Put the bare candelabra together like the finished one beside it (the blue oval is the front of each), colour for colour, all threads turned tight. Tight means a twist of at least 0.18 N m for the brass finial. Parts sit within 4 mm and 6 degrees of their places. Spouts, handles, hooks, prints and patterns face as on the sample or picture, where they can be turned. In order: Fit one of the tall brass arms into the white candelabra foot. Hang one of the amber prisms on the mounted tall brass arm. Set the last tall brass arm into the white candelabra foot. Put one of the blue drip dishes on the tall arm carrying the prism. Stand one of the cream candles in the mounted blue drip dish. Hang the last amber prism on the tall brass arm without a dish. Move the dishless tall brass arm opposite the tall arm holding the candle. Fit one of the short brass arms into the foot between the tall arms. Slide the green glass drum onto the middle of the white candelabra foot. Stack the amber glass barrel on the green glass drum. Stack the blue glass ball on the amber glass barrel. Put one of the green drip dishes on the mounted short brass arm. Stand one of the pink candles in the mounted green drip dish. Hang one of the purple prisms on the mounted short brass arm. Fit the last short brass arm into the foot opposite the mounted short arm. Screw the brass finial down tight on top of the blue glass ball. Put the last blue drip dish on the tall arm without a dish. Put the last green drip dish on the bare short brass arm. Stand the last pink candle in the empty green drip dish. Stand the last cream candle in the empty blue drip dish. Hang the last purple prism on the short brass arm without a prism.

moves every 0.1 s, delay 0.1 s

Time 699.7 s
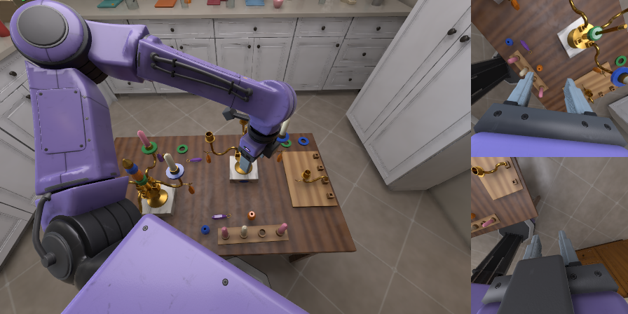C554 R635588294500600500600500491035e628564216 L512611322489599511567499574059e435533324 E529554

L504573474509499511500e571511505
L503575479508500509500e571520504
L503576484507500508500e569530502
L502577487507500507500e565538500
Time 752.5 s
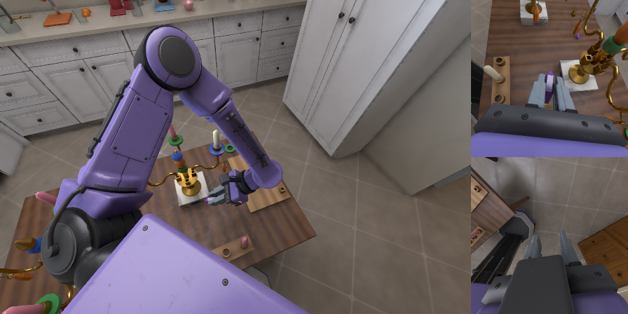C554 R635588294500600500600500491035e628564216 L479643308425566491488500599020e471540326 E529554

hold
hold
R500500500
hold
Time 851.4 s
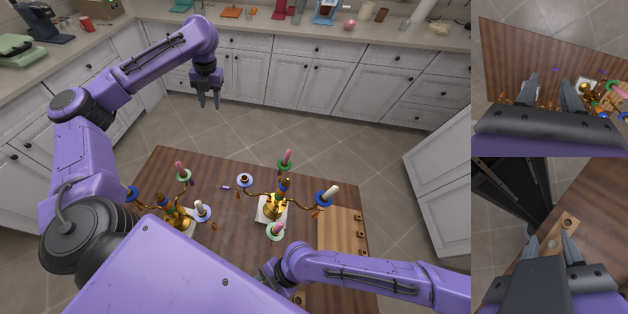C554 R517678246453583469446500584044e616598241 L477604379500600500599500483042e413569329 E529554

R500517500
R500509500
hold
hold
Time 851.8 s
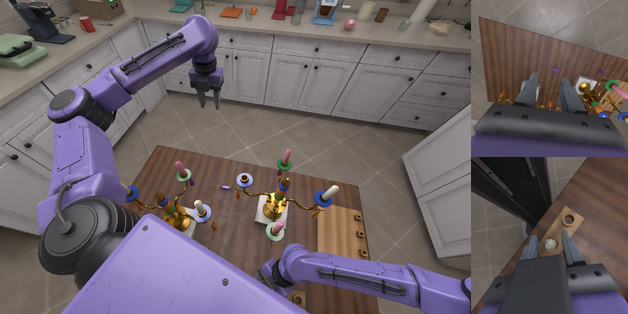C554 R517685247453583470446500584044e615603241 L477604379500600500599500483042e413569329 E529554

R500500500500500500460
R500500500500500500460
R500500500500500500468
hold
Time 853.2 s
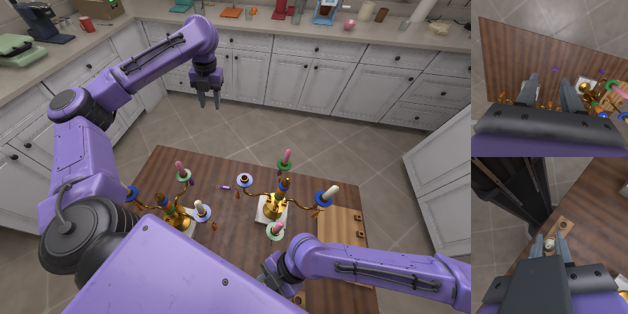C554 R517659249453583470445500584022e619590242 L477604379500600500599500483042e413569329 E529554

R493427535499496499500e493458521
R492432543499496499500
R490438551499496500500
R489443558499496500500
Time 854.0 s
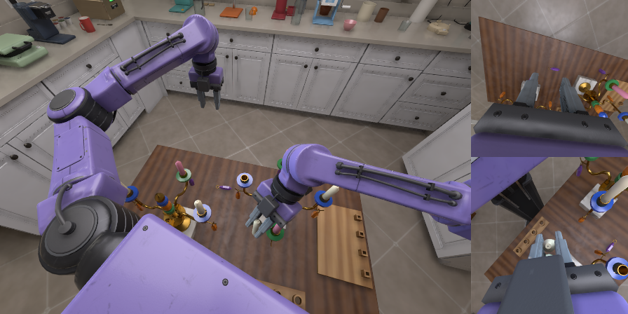C554 R511618282458584464437502578022e608566259 L477604379500600500599500483042e413569329 E529554

R486476576500496500500
R487483577500495500500
R488493573500495499500
R490503564501495499500
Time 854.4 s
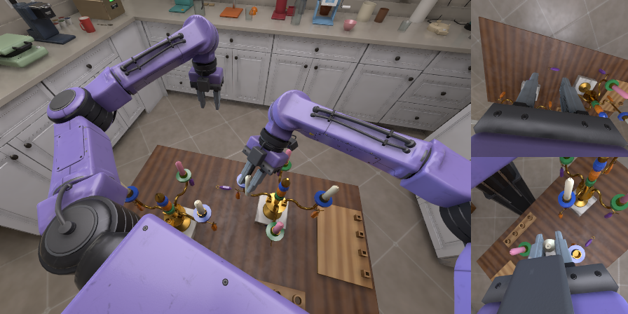C554 R506610308461583461433503574022e591562270 L477604379500600500599500483042e413569329 E529554

R493515545501496499500e454514518
R496522527e471517511
R499519512e487513505
Re496508502
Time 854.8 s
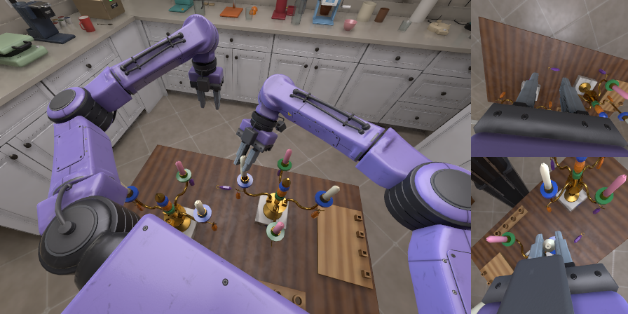C554 R504614323463584459429504571022e575565277 L477604379500600500599500483042e413569329 E529554

hold
hold
hold
hold
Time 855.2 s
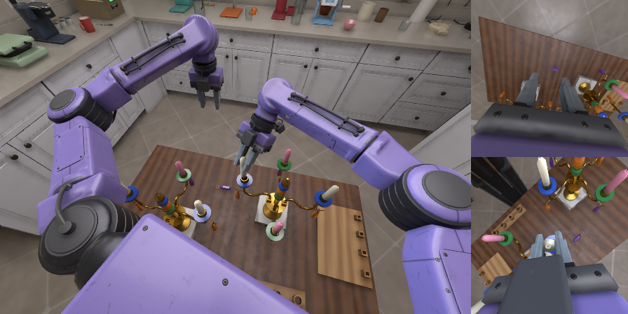C554 R504616323463584460430503571022e573567278 L477604379500600500599500483042e413569329 E529554

R501502500
R501505501
R501507501
R501507501
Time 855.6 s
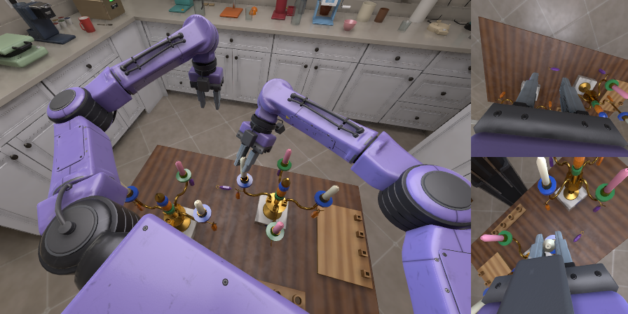C554 R504617324463584460430503571022e573568278 L477604379500600500599500483042e413569329 E529554

R501507501
R501507500
R500507500
R500507499
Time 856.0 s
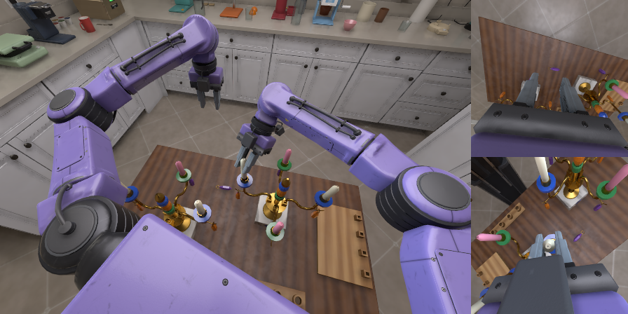C554 R504620324463584460430504571022e573569278 L477604379500600500599500483042e413569329 E529554

R500507500
R500507500
R500507500
R501507499
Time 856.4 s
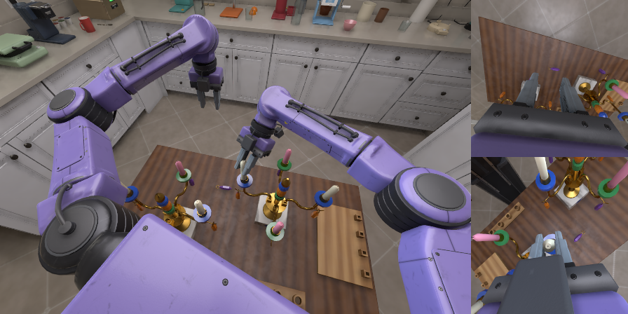C554 R504622324463584460430504571022e573570278 L477604379500600500599500483042e413569329 E529554

R500507499
R500508499
R500509499
R500510499
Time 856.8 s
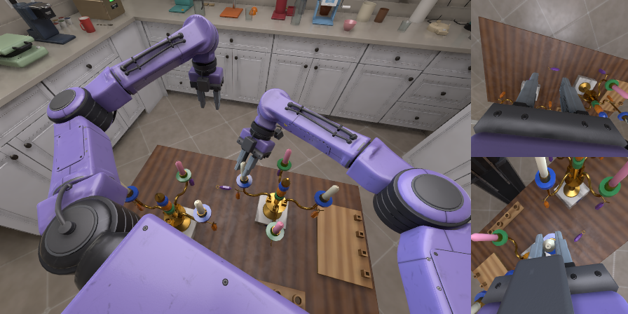C554 R504624324463584460430503571022e573571278 L477604379500600500599500483042e413569329 E529554

R500510499
R501510500
R501510500
R501511500
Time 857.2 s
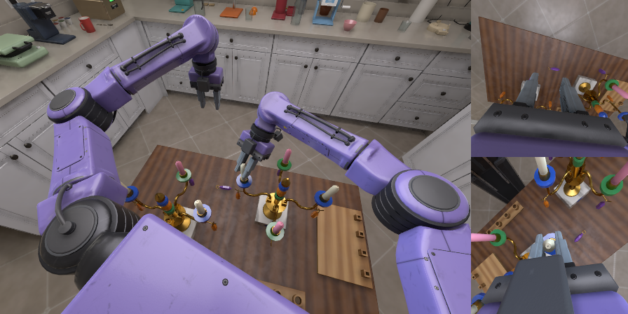C554 R504626324463584460430503571022e573572278 L477604379500600500599500483042e413569329 E529554

R500511500
R500511499
R500510499
R501510499
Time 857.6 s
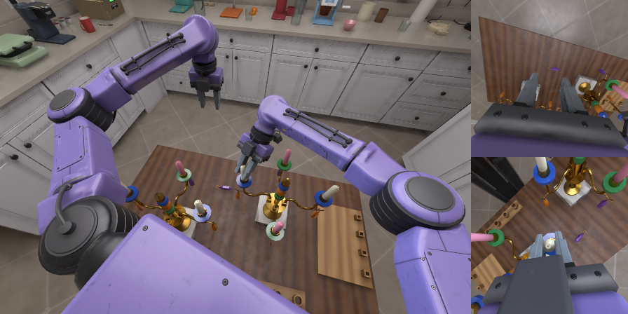C554 R504629324463584460430503571022e573573278 L477604379500600500599500483042e413569329 E529554

R501511500
R501512500
R501500501
hold
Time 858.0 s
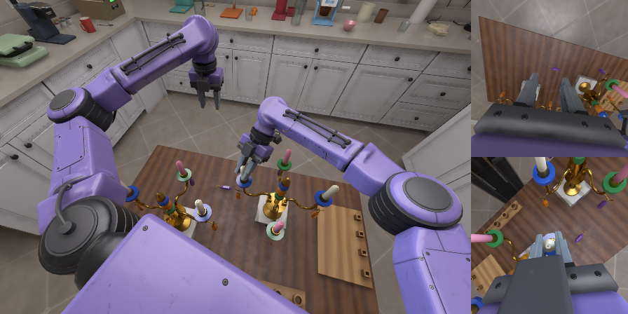C554 R504629325463584460430503571022e573574279 L477604379500600500599500483042e413569330 E529554

hold
hold
hold
hold
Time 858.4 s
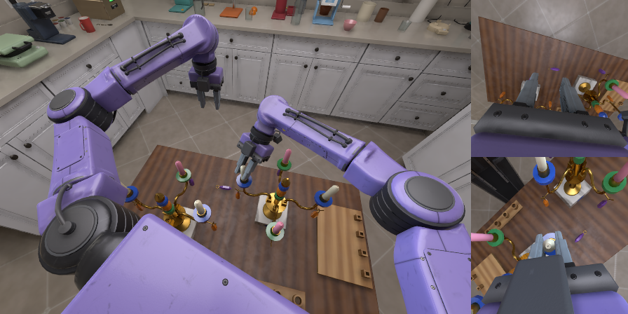C554 R504629324463584459430503571022e573573278 L477604379500600500599500483042e413569329 E529554

R500502499
R501505499
R501507499
R502509499500499499500
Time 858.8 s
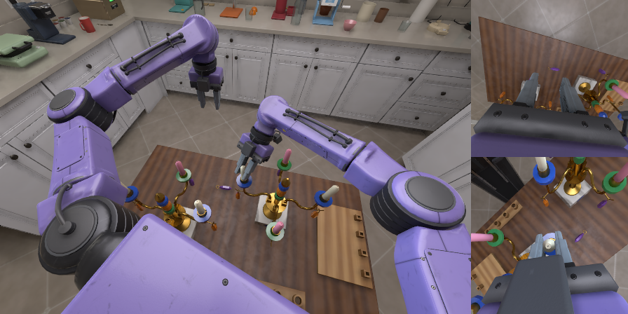C554 R504629324463584460430503571022e573573278 L477604379500600500599500483042e413569329 E529554

R502511499
R502513499
R503516499
R503518499500500499500
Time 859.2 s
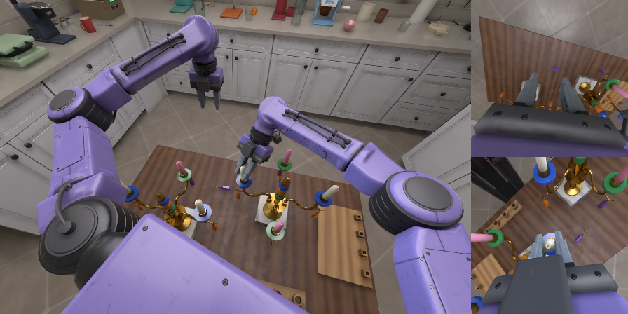C554 R504629324463584460429503571022e573574279 L477604379500600500599500483042e413569330 E529554

R504520500
R505521500
R505520500
hold
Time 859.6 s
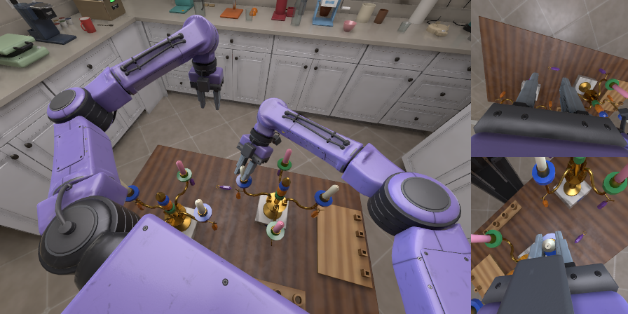C554 R504631325463584460429503571023e573574279 L477604379500600500599500483042e414569330 E529554

hold
hold
R503509500
R501503499
R500502499
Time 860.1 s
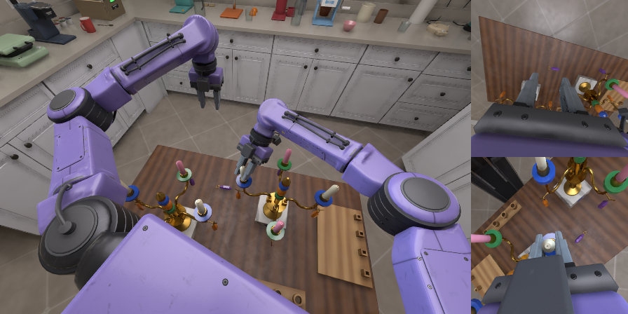C554 R504631324463584460429503571023e573574279 L477604379500600500599500483042e413569330 E529554

R500502500
hold
hold
hold
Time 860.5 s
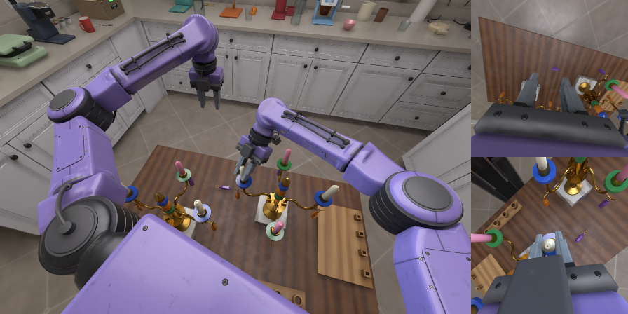C554 R504630324464584459429504571023e572573279 L477604379500600500599500483042e413569329 E529554

hold
R500502499500500500511
R501500500
R504491505500500501500
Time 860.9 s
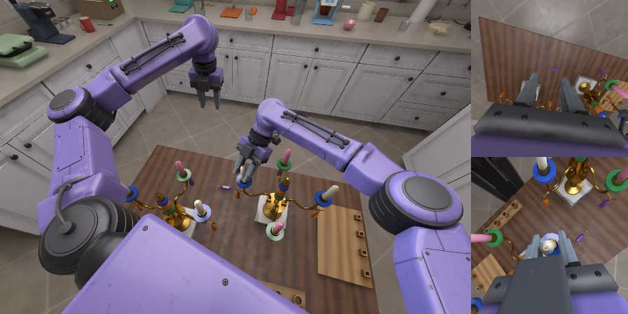C554 R504631323464584459429504571034e572573278 L477604379500600500599500483042e413569329 E529554

R509480510
R513470515500500502500
R516465516500501501500
R518465512501503500500e506484497
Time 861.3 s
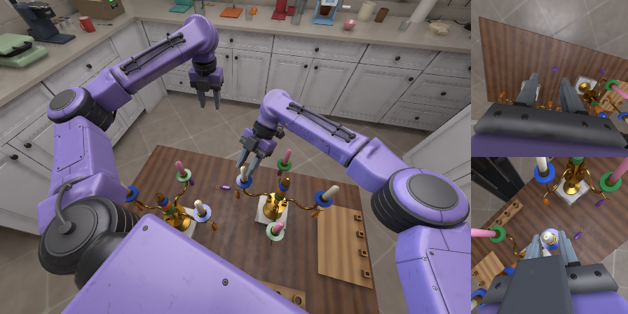C554 R507624327463584459429503571034e572571278 L477604379500600500599500483042e413569329 E529554

R521469505502507498500e520483493
R534474495503515496500e545479484
R550478487504521494500e564477472
R565481482505526492500e574475460
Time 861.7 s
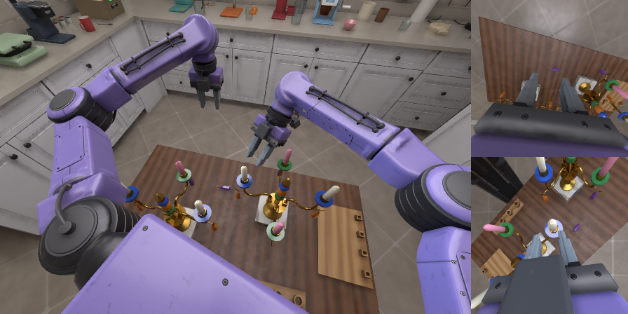C555 R516614328461586466438503578034e579565276 L477604379500600500599500483042e413569328 E529554

R573486479505529491500e572476451
R576489478505530491500e565478445
R577492477504530490500e557481441
R578493477503529490500e548484440
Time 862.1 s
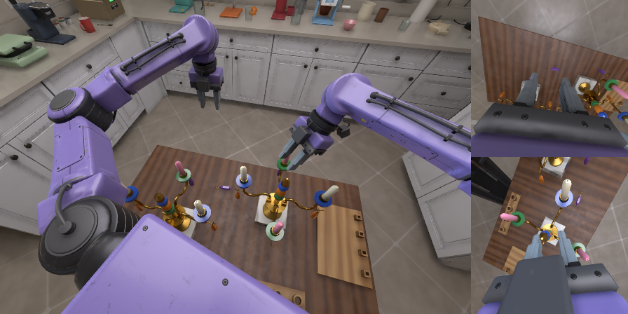C554 R539609322462591485467502594034e602557262 L477604379500600500599500483042e413569329 E529554

R579495476501529490500e539486441
R580496476500529490500e532489442
R580497476500529489500e526492444
R580497476499529489500e521495447
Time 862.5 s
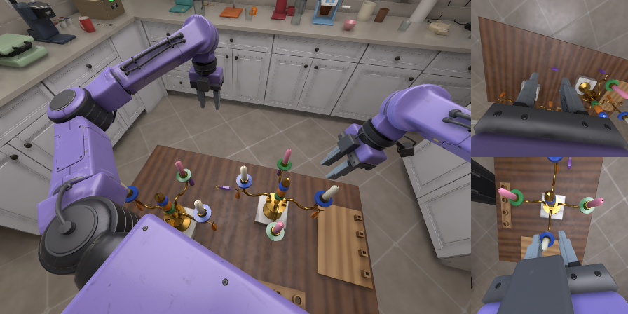C554 R566607314470595499501501600034e618552241 L477604379500600500599500483042e413569329 E529554

R580497475498529489500e516497451
R581497475497529489500e512499455
R581497474496529490500e509501460
R581497474495529490500e507503465
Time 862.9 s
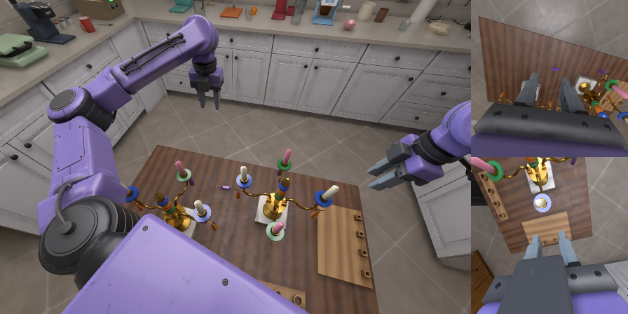C554 R593605306483598506535500594034e624551224 L477604379500600500599500483042e413569329 E529554

R581497474494528490500
R578498474494527491500
R573498475494525492500
R560498479495521494500
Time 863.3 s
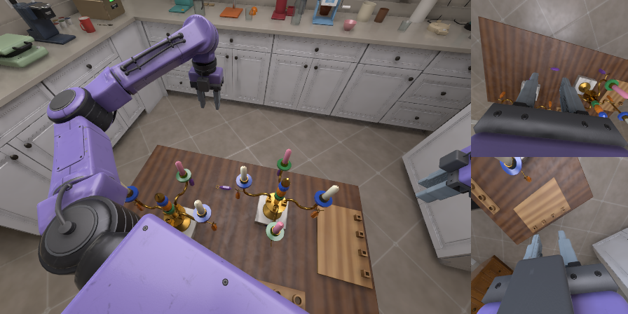C554 R620604298494600504563501578034e626552213 L477604379500600500599500483042e413569329 E529554

R546499484496516495500
R528500490
R514500495498505498500
hold
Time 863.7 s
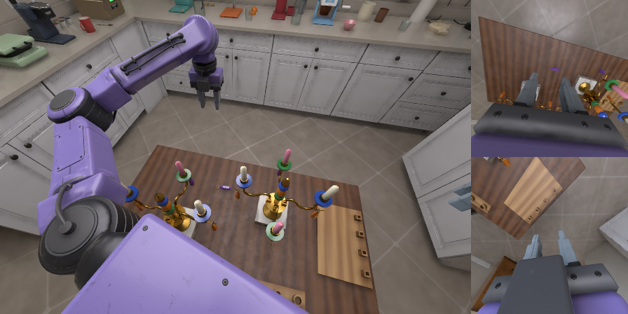C554 R634604293499600501575500566034e626552209 L477604379500600500599500483042e413569329 E529554

hold
hold
hold
B496500500
B483500500
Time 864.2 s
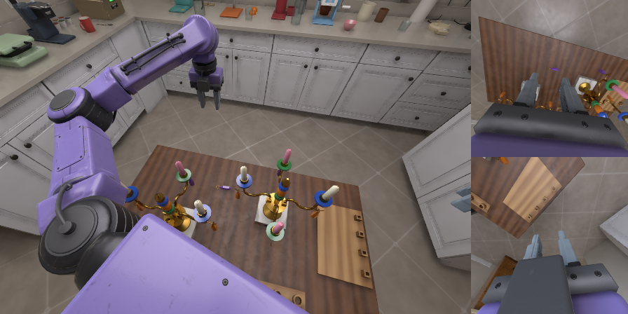C554 R635604293500600500576500565034e626551209 L477604379500600500599500483042e413569329 E529554

R499499499 B468500500
B456500499
B453500499
B458500499
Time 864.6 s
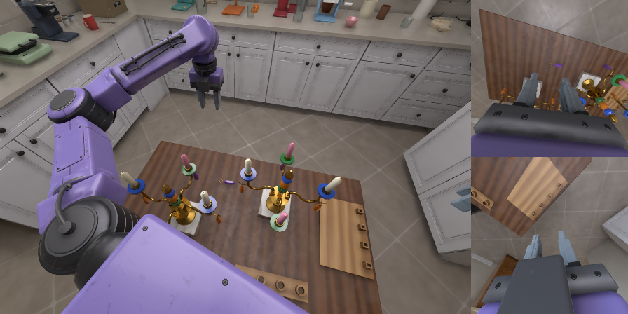C555 R635605292500600499576501565034e625551208 L477605379500600500599500483042e412569327 E529554

B471500499
hold
hold
hold
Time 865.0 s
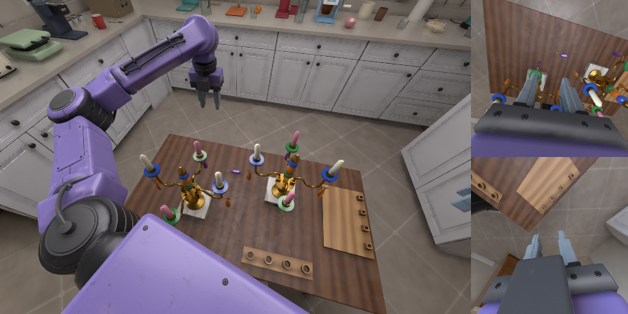C554 R635603293500600500576500565034e627552212 L478603380500600501599500483042e414569331 E529554

hold
hold
hold
hold
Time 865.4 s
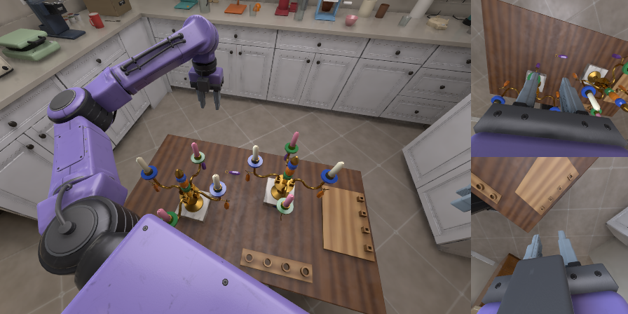C554 R635604293500600500576500565034e626551209 L477604379500600500599500483042e413569329 E529554

hold
hold
hold
hold
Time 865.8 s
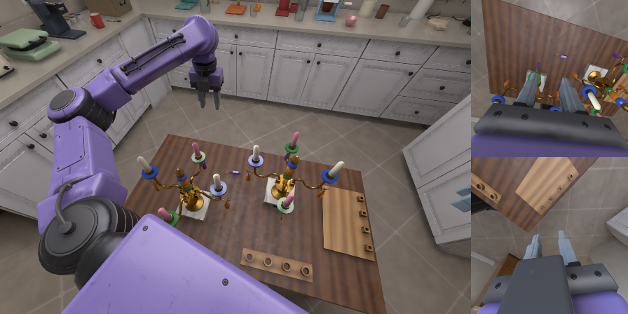C555 R635604293500600500576500565034e626551209 L477604379500600500599500483042e413569328 E529554

hold
hold
Le499495499
Le497486497
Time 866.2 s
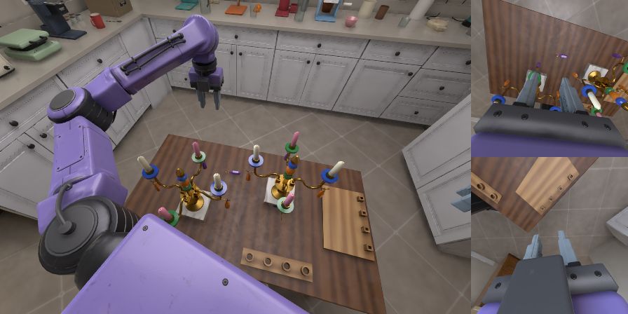C554 R635604293500600500576500565034e626551210 L477604379500600500599500483042e413569329 E529554

Le496478495
Le498473495
Le499474495
Le500473494
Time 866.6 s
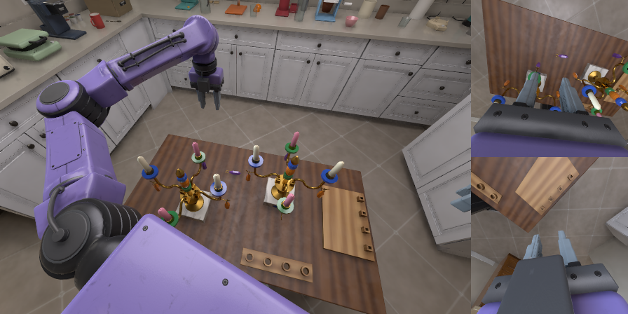C554 R635604293500600500576500565034e626551210 L477604379500600500599500483042e412563328 E529554

Le502472494
L500500500e503471493
Le505469492
Le507467491
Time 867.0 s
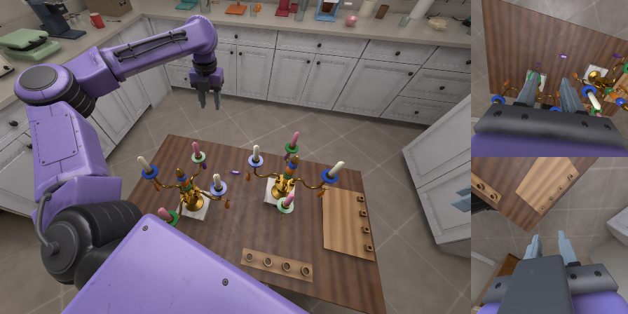C554 R635604293500600500576500565034e626551209 L477604379500600500599500483042e413554326 E529554

Le509466490
Le512465489
Le515464488
Le519463487
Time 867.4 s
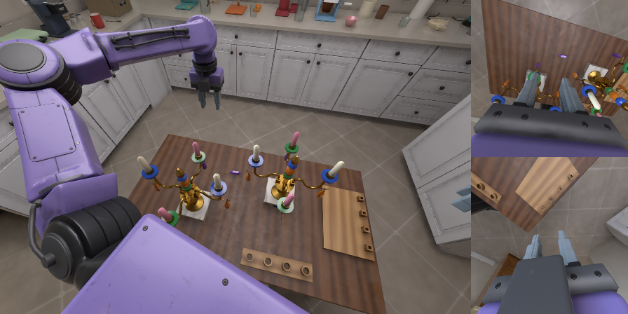C554 R635604293500600500576500565034e626551210 L478604379500600500599500483042e416542323 E529554

Le523463486
Le527464485
Le531465484
Le526474487
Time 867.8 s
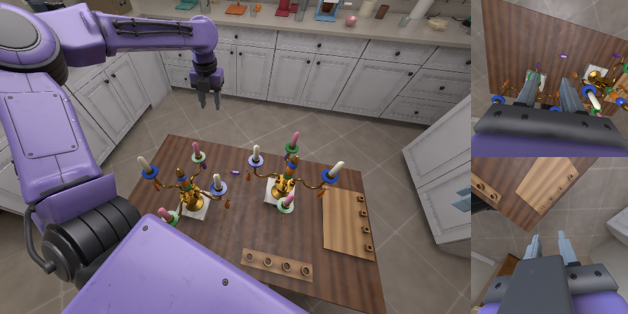C554 R635604293500600500576500565034e626551210 L477604379500600500599500483042e423530318 E529554

hold
hold
hold
hold
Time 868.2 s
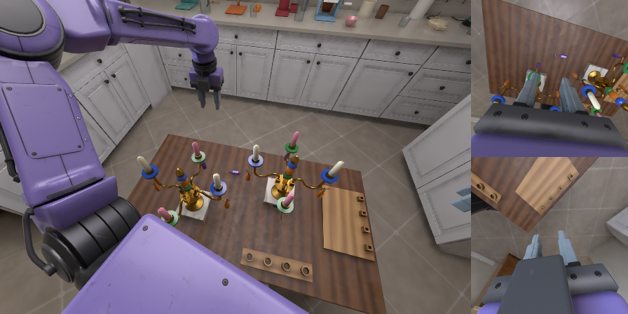C554 R635604293500600500576500565034e626551210 L477604379500600500599500483042e429523315 E529554

hold
hold
L502497499499495500500
L503496498499490500500
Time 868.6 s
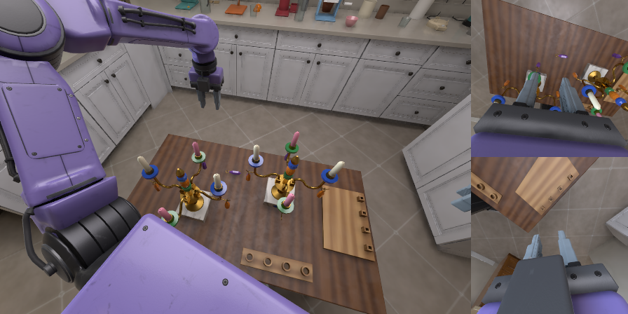C554 R635604293500600500576500565034e626551209 L477604379500600500599500483042e429523315 E529554

L506505496498483500500
L509520494498477500494
L513540492497471500500
L517554491497467500500
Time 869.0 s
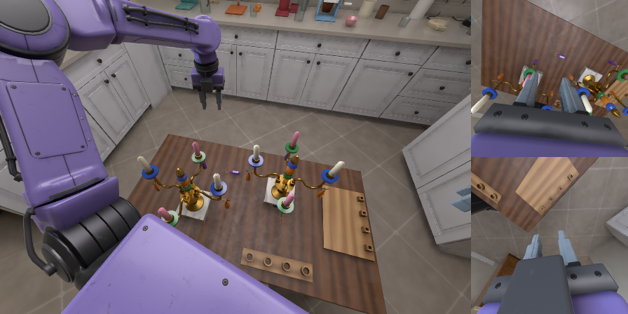C554 R635604293500600500576500565034e626551210 L479605378500600498600500500036e432522315 E529554

L518566491497465499500
L520571490497464499500
L519575490497463498500
L520577490497463498500
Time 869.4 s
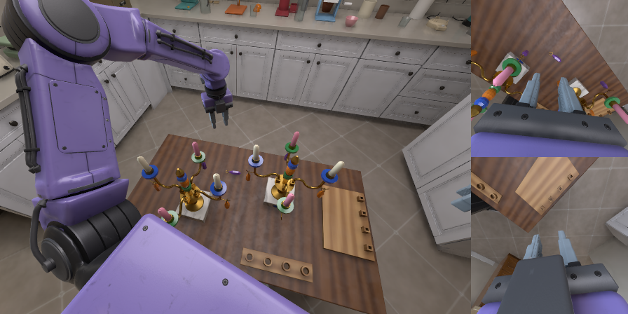C554 R635604293500600500576500565034e626551209 L485626375502600495592500539036e442526320 E529554

L519578490498464497500
L519579490498464497500
L519579491498465497500
L518578491499466497500
